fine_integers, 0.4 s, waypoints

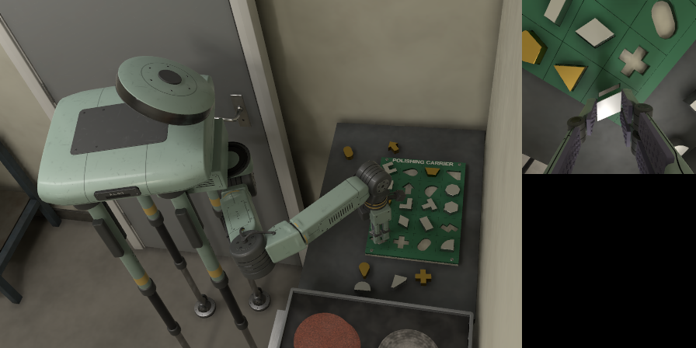R 618 -165 58, 0 0 -100, 32 -95 0, 29. Base. Camera 557 -1157 1578, -14 63 -76, 98 -2 -19
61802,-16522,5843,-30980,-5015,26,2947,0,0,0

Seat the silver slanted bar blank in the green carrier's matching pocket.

61763,-16489,5384,-30998,-4999,-50,2327,-11,-8,0
